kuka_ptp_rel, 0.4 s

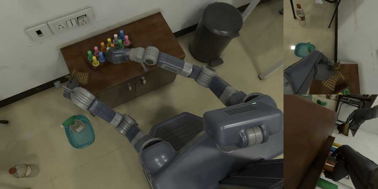R joints -4 59 -52 63 47 -33 -78, 662 173 450, 89 20 -41, -21 98 0, 28, tips 15 17 124, 16 75 125, 6 45 63, -10 43 56, -22 42 51. L joints 14 45 18 101 -5 -106 96, 559 404 490, 82 -31 -48, 10 -75 65, 2, tips 11 -37 124, 22 -53 126, 2 -55 129, -13 -49 122, -28 -49 109. Torso joints 9. Base. Camera 76 307 1479, 28 -17 -95, -41 -91 4

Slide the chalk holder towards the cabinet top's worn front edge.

R: PTP_REL {A1 5.24, A2 -3.55, A3 -1.96, A4 8.71, A5 3.88, A6 -2.61, A7 -4.03}
R: GRIP(12.7)
R: SET_thumb({thumb_x 0.6, thumb_y 0.9, thumb_z -0.6})
L: GRIP(0.0)
